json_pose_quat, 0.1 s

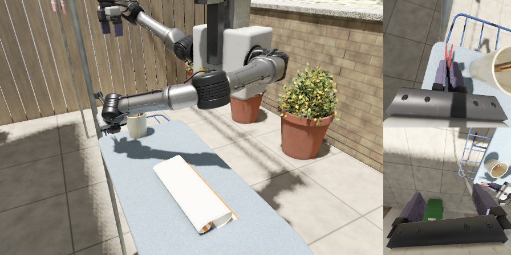R 343 -388 1250, 0 0 -100, 0 100 0, 94. L 557 -127 957, -16 -67 -73, -97 23 1, 10. Base. Camera 974 744 1444, -61 -63 -48, -71 71 -2
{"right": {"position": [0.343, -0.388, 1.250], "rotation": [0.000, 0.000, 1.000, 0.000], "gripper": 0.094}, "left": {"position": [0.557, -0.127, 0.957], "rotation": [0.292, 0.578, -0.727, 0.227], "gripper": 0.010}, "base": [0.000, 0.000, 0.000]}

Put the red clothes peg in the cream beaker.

{"right": {"position": [0.342, -0.388, 1.250]}, "left": {"position": [0.532, -0.127, 1.006], "rotation": [0.206, 0.617, -0.740, 0.172], "gripper": 0.007}}
